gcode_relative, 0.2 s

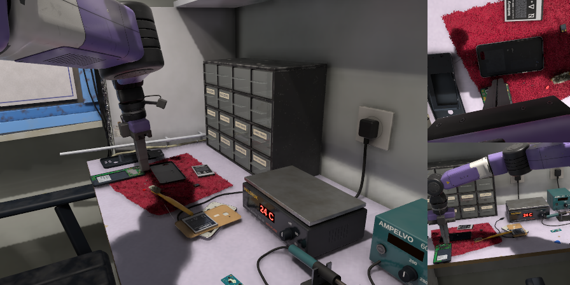R 618 628 27, 8 0 -100, 5 -100 0, 1. Camera 442 -221 367, 40 86 -31, 90 -44 -3

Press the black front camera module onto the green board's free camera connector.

G91 G1 X-1.3 Y-0.4 Z16.8 A0.0 B0.0 C0.0 S21.9
